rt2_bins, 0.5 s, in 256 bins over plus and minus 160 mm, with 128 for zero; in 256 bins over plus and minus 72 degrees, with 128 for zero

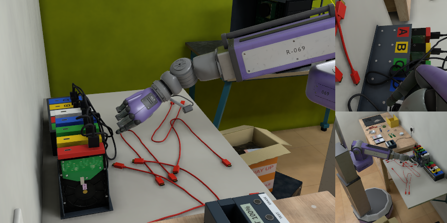R 559 -374 95, 40 -59 -70, 85 53 4, 4, tips 15 31 122, 16 64 122, 7 37 87, -9 32 79, -18 32 70. Base. Camera 1007 474 604, -52 -74 -43, -82 57 2

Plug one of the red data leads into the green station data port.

0 145 165 96 123 133 132 243 128 128 128 128 128 128 128 128 128 128 128 128 128 128 128 128 128 128
